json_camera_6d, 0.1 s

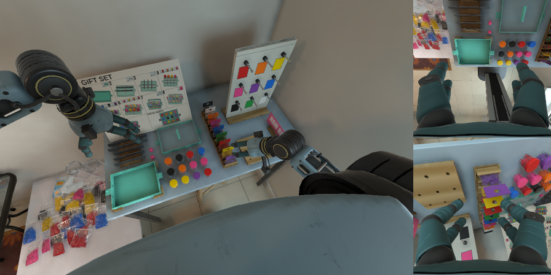R 145 41 664, -36 10 93, -92 15 -37, 62, tips 19 -39 131, 19 39 131, -19 39 131, -19 -39 131. L -264 10 468, 0 50 86, 95 -28 16, 112, tips 19 66 131, 19 -66 131, -19 -66 131, -19 66 131. Base. Camera 723, 0 -50 -87
{"right": {"position": [0.145, 0.041, 0.664], "rotation": [0.172, 0.985, -0.036, -0.916, 0.146, -0.375], "gripper": 0.062, "thumb": [0.019, -0.039, 0.131], "index": [0.019, 0.039, 0.131], "middle": [-0.019, 0.039, 0.131], "ring": [-0.019, -0.039, 0.131]}, "left": {"position": [-0.264, 0.010, 0.468], "rotation": [-0.323, -0.818, 0.475, 0.946, -0.279, 0.162], "gripper": 0.112, "thumb": [0.019, 0.066, 0.131], "index": [0.019, -0.066, 0.131], "middle": [-0.019, -0.066, 0.131], "ring": [-0.019, 0.066, 0.131]}, "base": [0.000, 0.000, 0.000]}

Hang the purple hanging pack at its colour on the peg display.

{"right": {"position": [0.122, 0.091, 0.659], "rotation": [0.278, 0.961, 0.005, -0.939, 0.273, -0.212], "gripper": 0.063, "thumb": [0.019, -0.040, 0.131], "index": [0.019, 0.039, 0.131], "middle": [-0.019, 0.039, 0.131], "ring": [-0.019, -0.039, 0.131]}, "left": {"position": [-0.265, 0.011, 0.468], "rotation": [-0.323, -0.818, 0.475, 0.946, -0.280, 0.161], "gripper": 0.112, "thumb": [0.019, 0.066, 0.131], "index": [0.019, -0.066, 0.131], "middle": [-0.019, -0.066, 0.131], "ring": [-0.019, 0.066, 0.131]}, "base": [0.000, 0.000, 0.000]}
